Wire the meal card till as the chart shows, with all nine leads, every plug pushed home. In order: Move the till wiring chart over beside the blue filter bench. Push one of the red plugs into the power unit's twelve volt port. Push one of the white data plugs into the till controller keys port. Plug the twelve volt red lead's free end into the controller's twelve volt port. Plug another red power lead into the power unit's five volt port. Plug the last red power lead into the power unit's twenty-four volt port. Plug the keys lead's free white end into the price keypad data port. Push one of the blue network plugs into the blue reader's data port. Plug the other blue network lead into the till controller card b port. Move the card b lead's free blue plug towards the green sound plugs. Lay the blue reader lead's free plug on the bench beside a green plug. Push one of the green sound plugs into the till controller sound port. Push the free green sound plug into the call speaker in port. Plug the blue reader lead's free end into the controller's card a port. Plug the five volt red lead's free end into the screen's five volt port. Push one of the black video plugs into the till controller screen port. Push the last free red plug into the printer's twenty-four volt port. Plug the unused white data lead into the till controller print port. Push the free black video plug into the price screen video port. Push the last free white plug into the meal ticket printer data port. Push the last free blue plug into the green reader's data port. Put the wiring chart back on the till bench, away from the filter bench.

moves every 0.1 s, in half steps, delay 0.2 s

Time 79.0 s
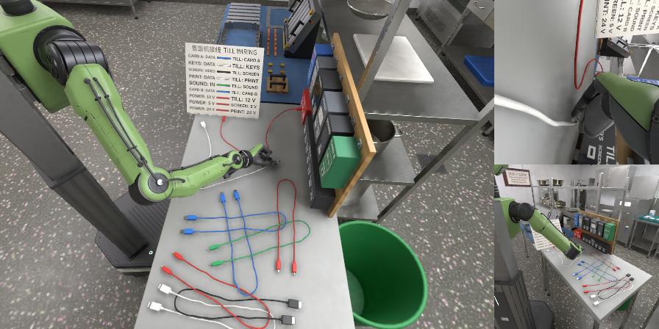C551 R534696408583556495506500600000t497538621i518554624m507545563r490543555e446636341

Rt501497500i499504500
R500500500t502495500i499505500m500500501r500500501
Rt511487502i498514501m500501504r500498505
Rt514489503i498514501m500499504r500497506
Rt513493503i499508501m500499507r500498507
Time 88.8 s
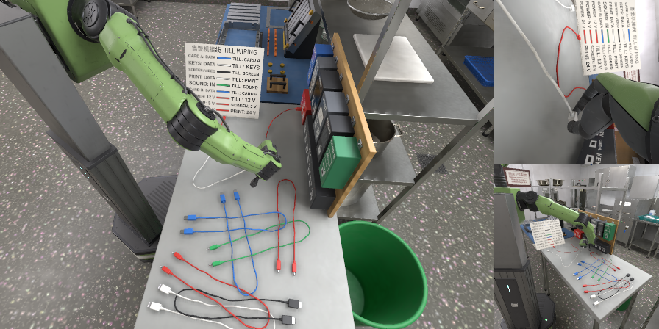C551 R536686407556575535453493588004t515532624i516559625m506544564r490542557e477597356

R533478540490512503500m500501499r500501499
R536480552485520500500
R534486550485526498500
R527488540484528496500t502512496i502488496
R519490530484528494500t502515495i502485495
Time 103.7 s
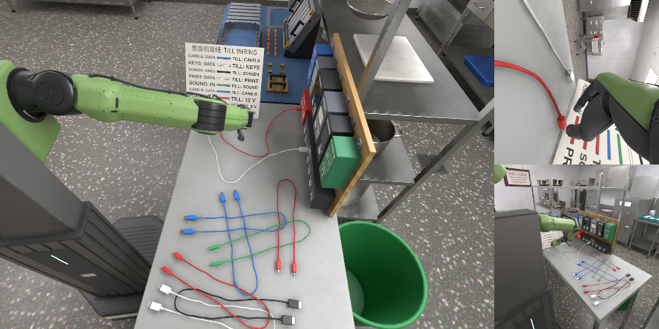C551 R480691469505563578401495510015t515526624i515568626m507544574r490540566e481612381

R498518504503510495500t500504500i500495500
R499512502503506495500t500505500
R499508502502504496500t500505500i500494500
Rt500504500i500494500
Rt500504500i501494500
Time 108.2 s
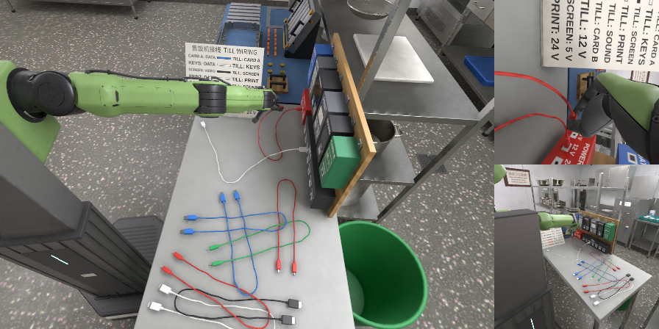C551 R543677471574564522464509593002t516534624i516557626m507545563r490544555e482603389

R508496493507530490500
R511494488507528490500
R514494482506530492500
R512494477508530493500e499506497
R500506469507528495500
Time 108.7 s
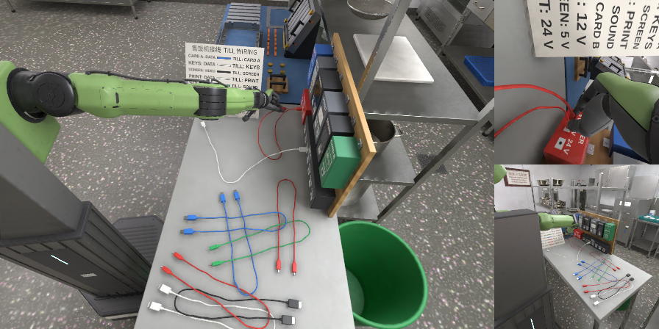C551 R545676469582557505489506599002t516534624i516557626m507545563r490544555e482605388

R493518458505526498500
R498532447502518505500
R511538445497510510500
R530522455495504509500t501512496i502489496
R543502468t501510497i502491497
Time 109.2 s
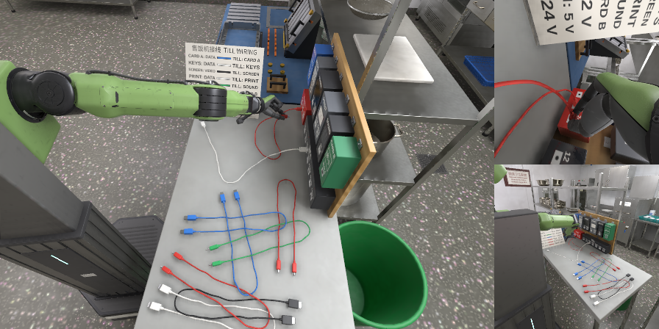C551 R547681457582556487515502599002t516534624i516557626m507545563r490544555e482604388

R532494483
Ri501490497
hold
R497498501500500500500
hold
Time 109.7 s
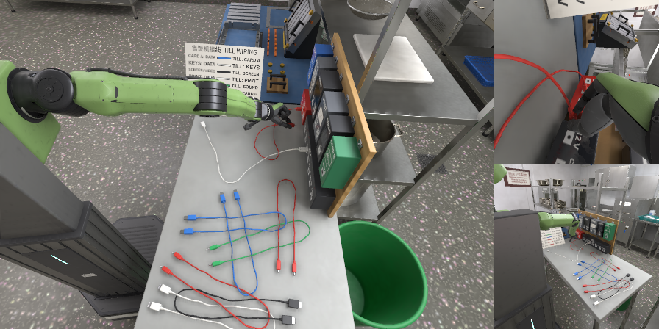C551 R554682451580559485516504599002t516535624i516558626m507545563r490544555e482603388

hold
hold
hold
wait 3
R516508486493492501500
R532514474488484501500
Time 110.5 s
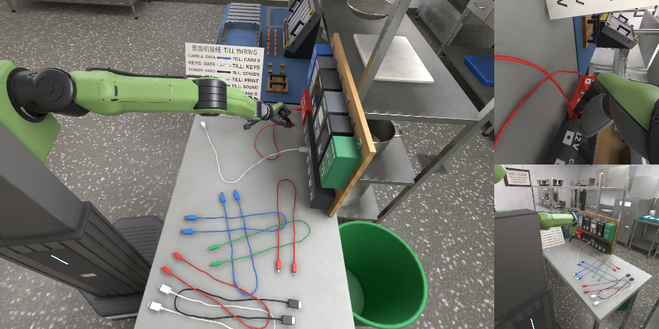C551 R553682451579559485516504599002t516535624i516558626m507545563r490544555e482602389

R533512476493488501500i502489496
R523508485500494500500
R514504494503498499500i502490497
R510502498503500499500
R507500499503500499500
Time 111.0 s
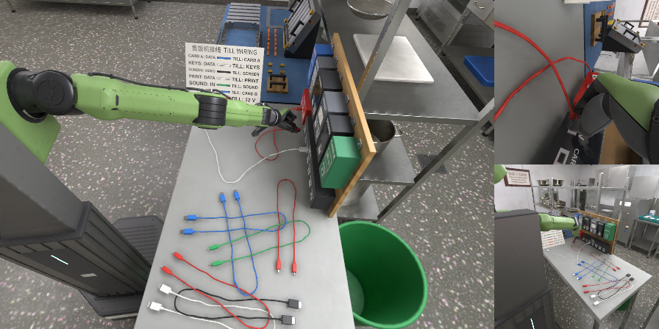C551 R560685446580559488508509599002t516534624i516558626m507545563r490544555e481609384

R507498499503500499500t500509497
R507498499503500499500
R507500499503500499500
hold
Rt501510497i502487496
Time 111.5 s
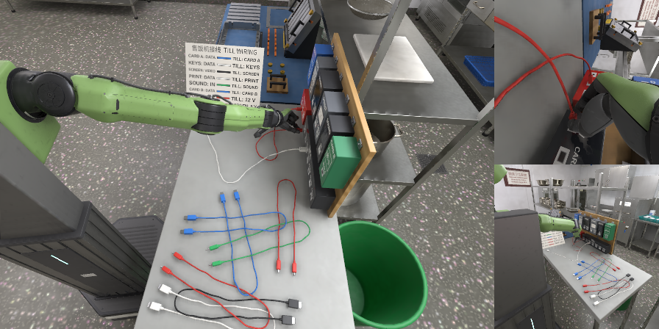C551 R562685446580558490508506600002t516535624i516558626m507545563r490544555e480614383

Rt501512496i502485494
Rt501514495i502484493
Rt502519493i503480491r500500501
R505498496t502523491i504477490
R507498495t502523491
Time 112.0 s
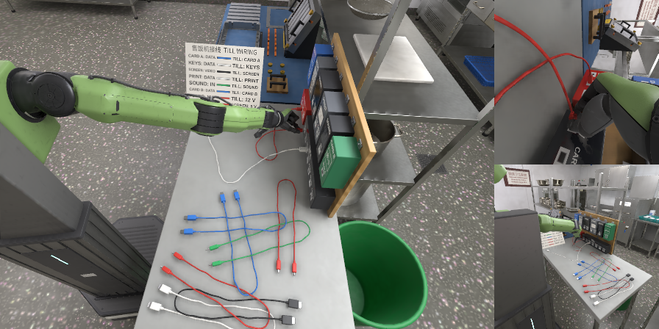C551 R562685446581558490508506600001t516535624i517557626m507545563r490544555e480614383

R509500496i501476489
R510502494
R510500494
hold
hold
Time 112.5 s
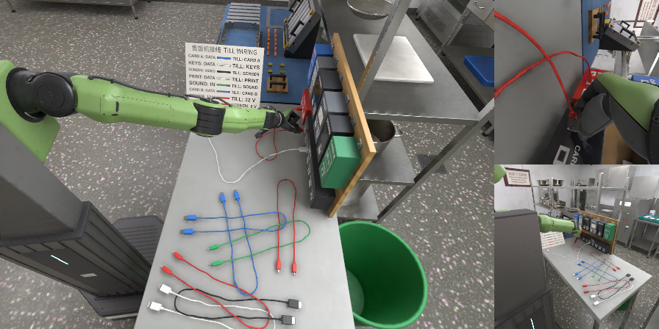C551 R563685446581558491507505600001t516536624i518557626m507545563r490544556e480615383

hold
R509502496501500498500t503527488i504471485
R514504494t503528487i504470484
R516504490
R517502489501502498500
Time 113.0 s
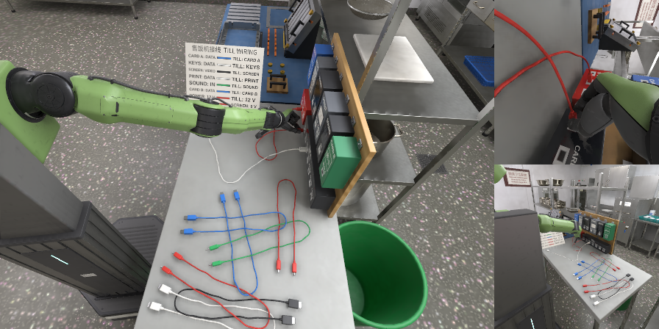C551 R563685446581558491507505600000t516536623i517557626m507545563r490544556e480615383

hold
hold
hold
R515502488
hold
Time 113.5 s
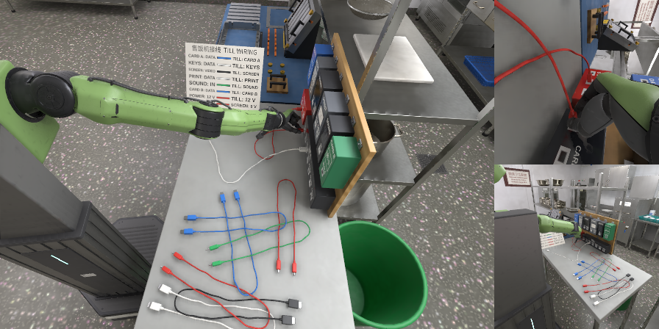C551 R564685446581558492507504600000t518536623i516557626m507545563r490544556e479617383

hold
hold
hold
R513502489t503530486i507466482
R514502487t503532484i508464480
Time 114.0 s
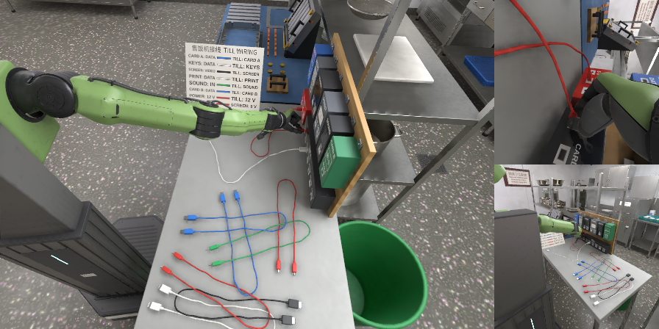C551 R565685446581558492507504600000t517536623i516558626m507545563r490544556e479617383

R515502485t503533483i508464479
R517502484
hold
Ri508463479
hold
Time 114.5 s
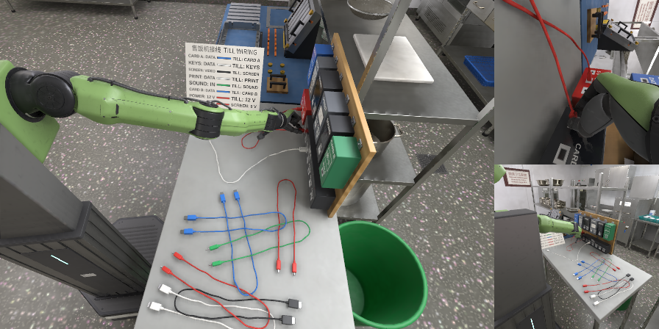C551 R565685445581558493506504600000t517537623i516558626m507545563r490544556e479618383

hold
hold
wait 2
R517504484t503535481i508461476
R520504483499502497500t503536481i508460476
R521504482
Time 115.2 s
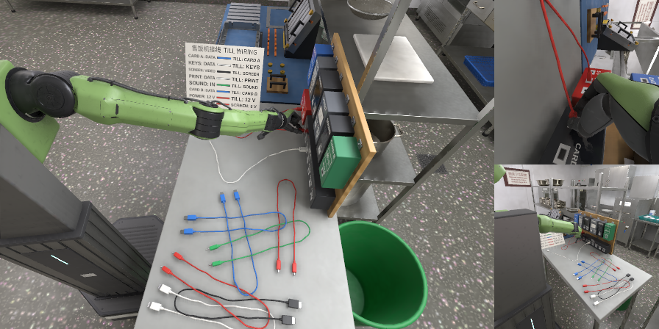C551 R565685445581558493506504600000t517537623i516558626m507545563r490544556e479618383

R524504481499504497500i508460475
hold
hold
hold
R511504492498502499500t502529486i507464481r500500499
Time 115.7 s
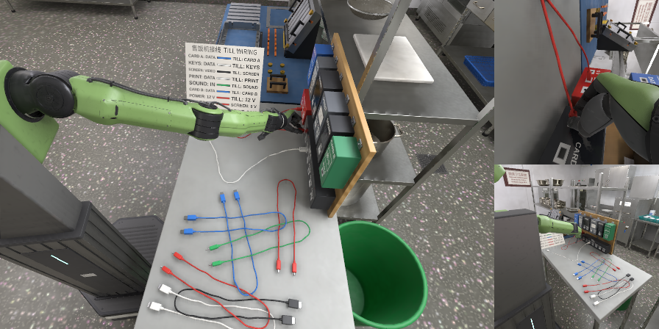C551 R565685445581558494506503600000t518538623i516559626m507545563r490544556e479619383

R510504494t501525488i506468484
Rt501522491i505472487
Rt501520492i505474489
R512502490t500518493i504476490
Rt500518494i504477491
Rt500517494i504478491
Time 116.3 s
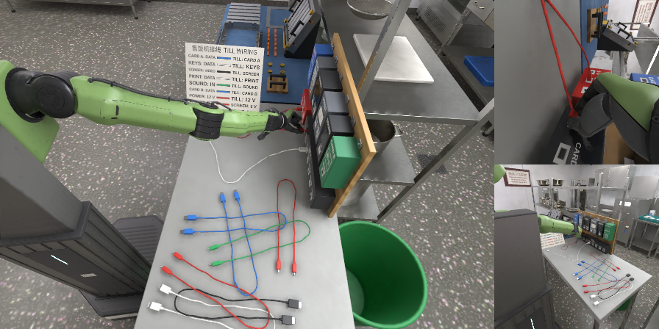C551 R565685445581558493506503600000t517537623i516558626m507545563r490544555e479618383

R509504491t499516494i501479491
R506504492t499515494i503479492
R502502492497502501500i504480492
R495502493497504501500
R492502494497504501500
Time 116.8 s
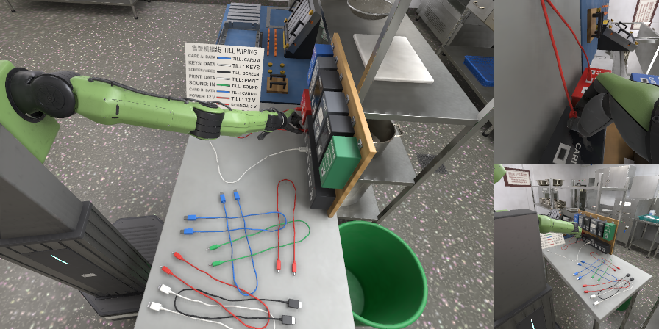C551 R565685445581558493506504600000t517536624i516558626m507545563r490544555e479618383

hold
hold
Rt503514495
hold
hold
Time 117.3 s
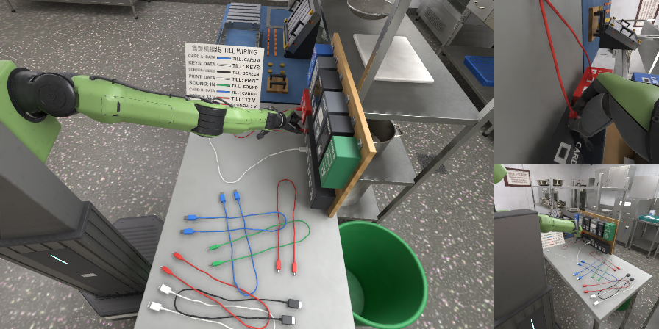C551 R565685445580559491508505600000t515537623i518559626m507545563r490544555e480615382

R498502495
R504500493
R510500494503498499500t504515495i501480492
R513502493
R511502492501500498500
Rt502512496i502485495
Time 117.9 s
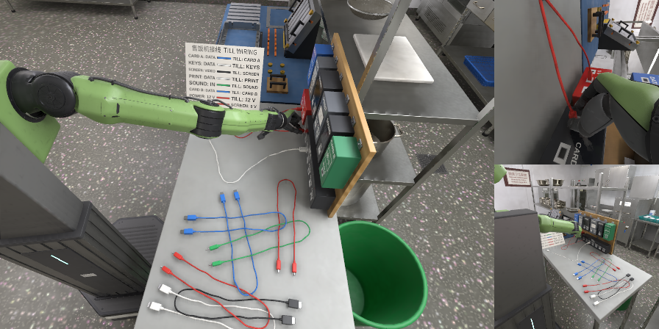C551 R565685445581559493506504600001t517536624i516559626m507545563r490544555e479617383

R505506491498504499500t500504499i501495499
R498508490496506500500t499499500i501501500
R498508490t500498500i501502500
R499506493t500496500i500501499
Rt500495500i500501499
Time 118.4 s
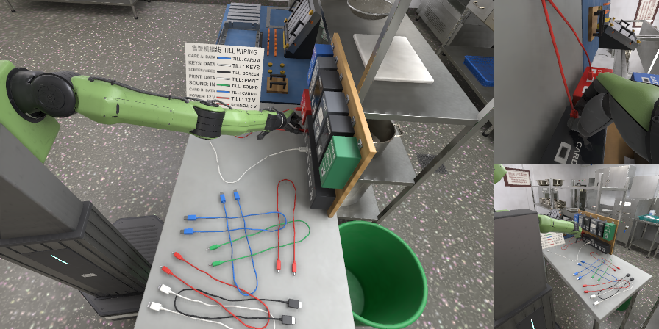C551 R565686445581558491508505600002t517536623i516563627m507545563r490544555e480617383

R499500497t499495501i500502499m500498503r500498504
Rt499496501i500501499m500499503r500499505
R495494502i499499499m500499509r500499506
R486486509497502501500t499498500i499498498m500499507r500499506
R486484511t499499500m500500505
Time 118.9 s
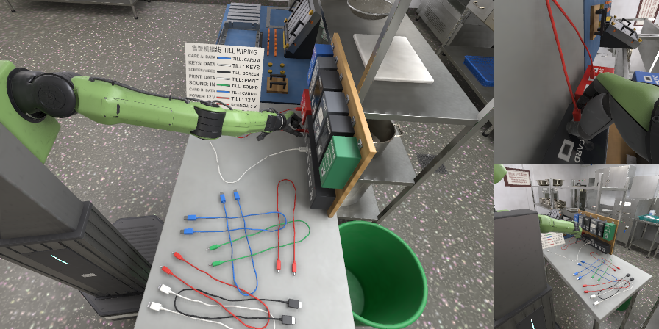C551 R565686444580558490509506599011t516529624i515567626m507544567r490542560e480616382

Ri500499500m499500502r500499504
Rm499500502r500499502
hold
Rm500501502
hold
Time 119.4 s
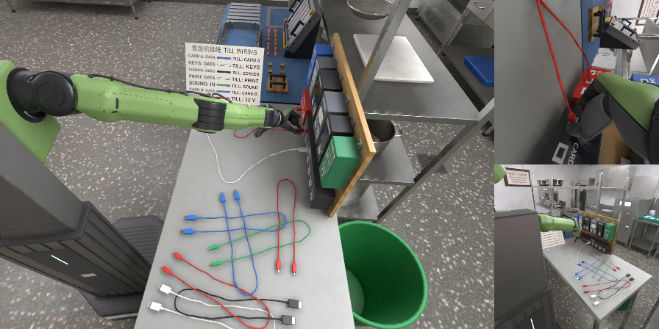C551 R563684445580558489509507599011t515528624i515566625m506543573r490540566e481612383

hold
hold
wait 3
R497488501501508498500t500497500i500502500
R493482501504514497500
R489484503506516497500
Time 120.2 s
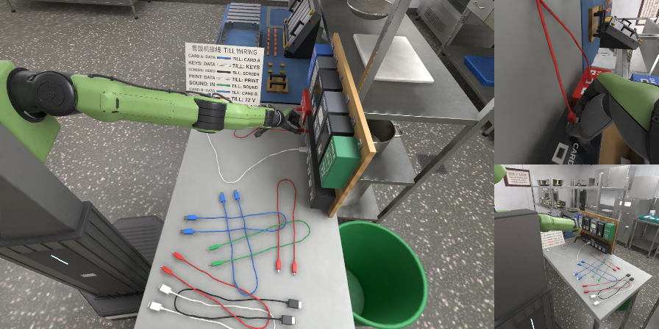C551 R563684445580558488510506599011t515528624i515566625m506544574r490540566e481610384

R489490503508516497500
R490492502509516496500
R491494500509516496500
R491494500511516497500
R491494500511514497500
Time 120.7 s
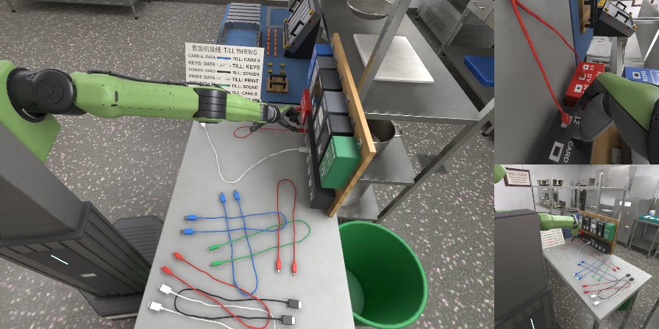C551 R561680446580557481524500597015t515525624i515567625m506544575r490540566e482606386

R491496500511514497500
R490496502511516497500
R488496501511516497500
R488494501511514497500
R487494500513514498500
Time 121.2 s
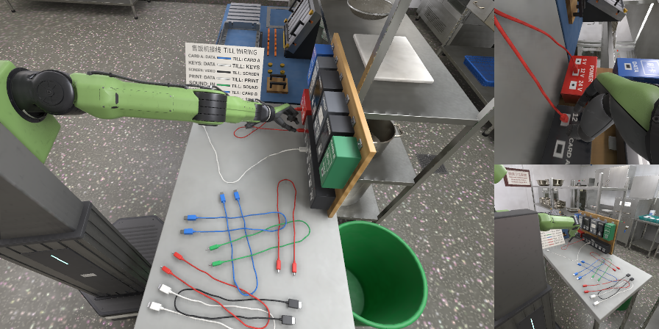C551 R558679445579557475537489592015t515525624i515567625m506544575r490540566e481608385

R487496500513516498500
R485496499510516498500
R485496499510516498500
R482494500510516498500
R482496500510516498500
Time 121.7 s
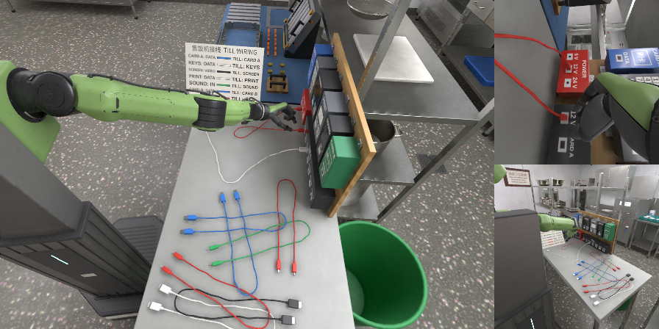C551 R555678445576558470550479584015t515525624i515567625m506544575r490540566e481611384

R479498501512514499500
R477500501511514501500
R474502502510516503500
R472504506510518503500
R469502507510518503500
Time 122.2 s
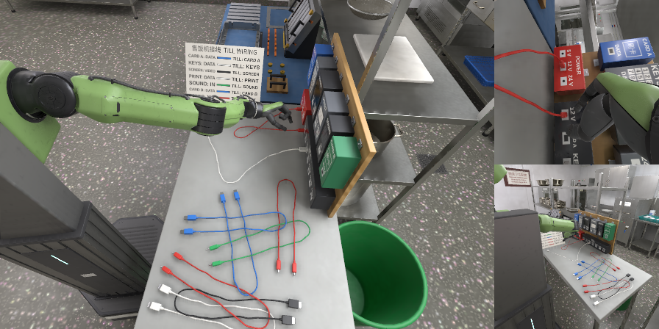C551 R549678445571561465562470572015t515525624i515567625m506544575r490540566e479617384

R465502507510518503500
R461500505512518504500
R458496503512518502500
R457490496512520499500
R461484489512518495500
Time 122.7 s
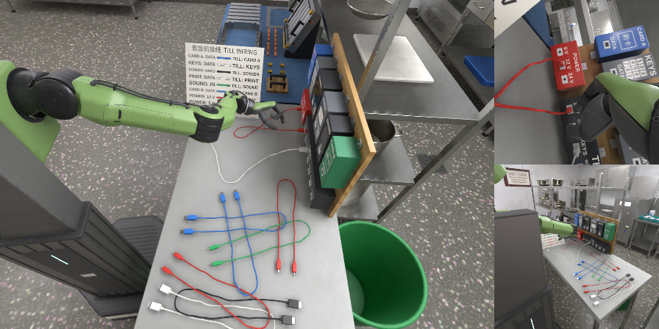C551 R539679447562568460575465557015t515525624i515567625m506544575r490540566e477624385

R470478480510514489500
R478476473510508485500
R484478469509504482500
R487482468505500482500
R487488468505496482500
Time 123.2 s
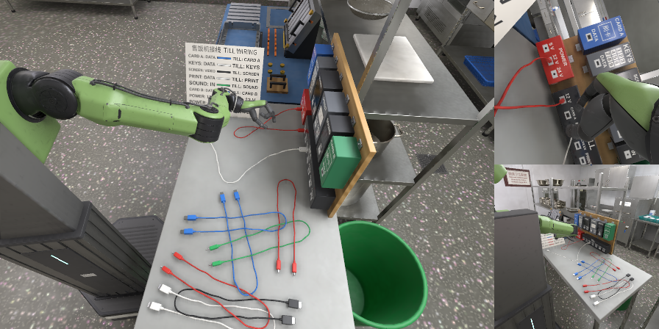C551 R530674442563567460577453543015t515525624i515567625m506544575r490540566e479618383

R484494469504492484500
R483502468504492488500
R482510466505492491500
R484514467503494495500
R486514466502498496500
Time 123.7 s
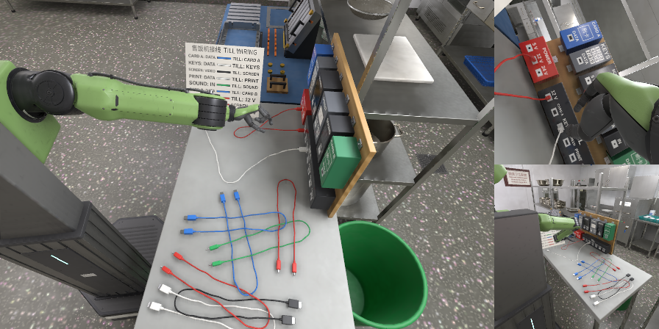C551 R527672434573559466568441544015t515525624i515567625m506544575r490540566e481609383

R488514467504500497500
R490514468504502500500
R491514466504504500500
R492514464504506500500
R493514465504508500500
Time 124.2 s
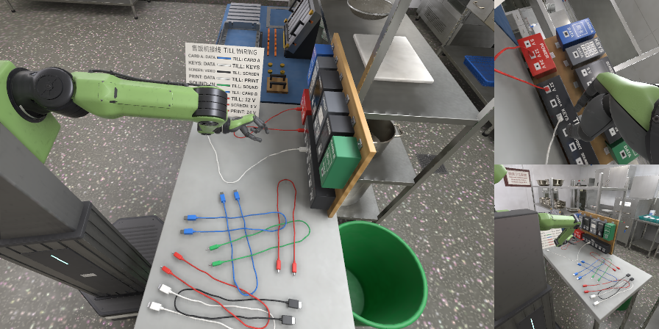C551 R524675425576557470564437544015t515525624i515567625m506544575r490540566e482605383

R493514469506510501500
R494508481
hold
R500500500
hold
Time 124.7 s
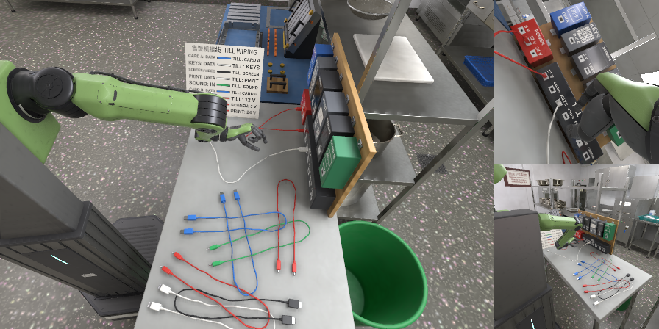C551 R522679417574559469567436537015t515525624i515567625m506544575r490540566e482608379

hold
R500490500e500492500
R500476500e500478500
R500460500e500464500
R498448499e499456502
R498442499e501454503
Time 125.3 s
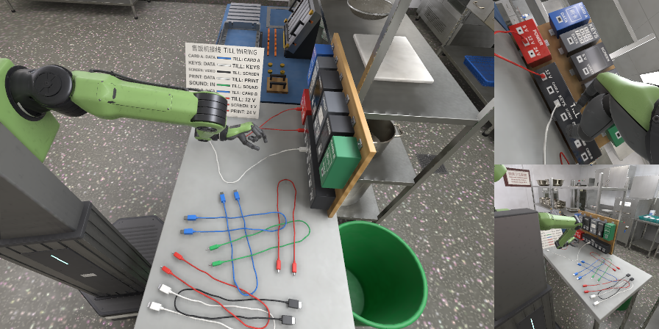C551 R522676417574559468567436537015t515525624i515567625m506544575r490540566e482603379

R500446500e501456503
R501450498e500456500
R501452498e500458500
R501456498e501458498
R501468498e500462496
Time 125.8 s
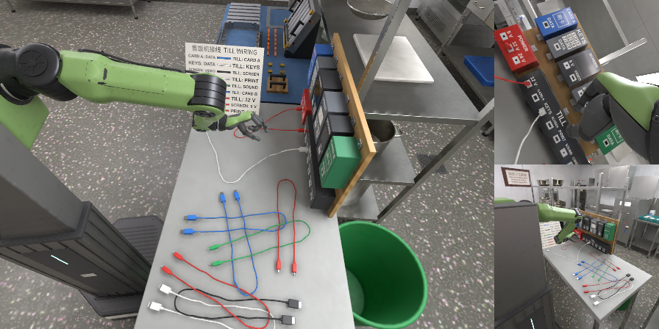C551 R522662417575558468566435537015t515525624i515567625m506544575r490540566e482590380

Re500480496
hold
hold
R499498502
hold
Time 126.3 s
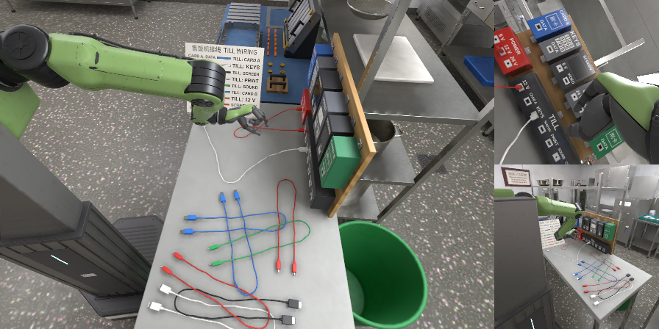C551 R522657417574559468567436537015t515525624i515567625m506544575r490540566e482585379

hold
B500500494
B500500484
B500500471
R500500496 B500500460
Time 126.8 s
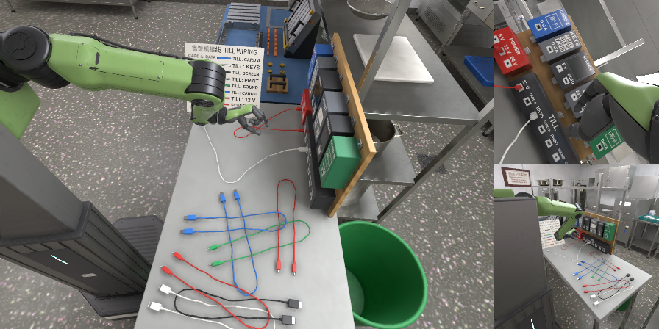C551 R522656416574559468567435536015t515525624i515567625m506544575r490540566e482585379

B500500449
R500500496 B500500440
B500500433
R501500498 B500500429
B500500425
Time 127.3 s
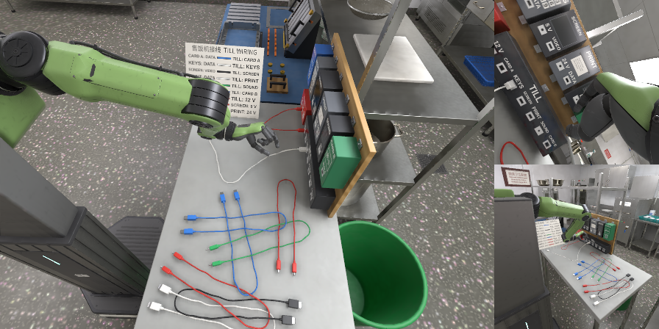C551 R531657384567559455573435523015t515525624i515567625m506544575r490540566e484585352

B500500424
B500500424
B500500427
B500500431
B500500438
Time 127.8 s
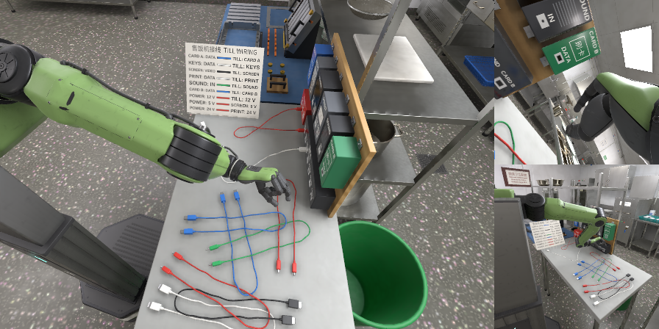C551 R532657334551559438576435502015t515525624i515567625m506544575r490540566e479585316

B500500446
B500500456
R500498502 B500500468
R501498504 B500500480
B500500491
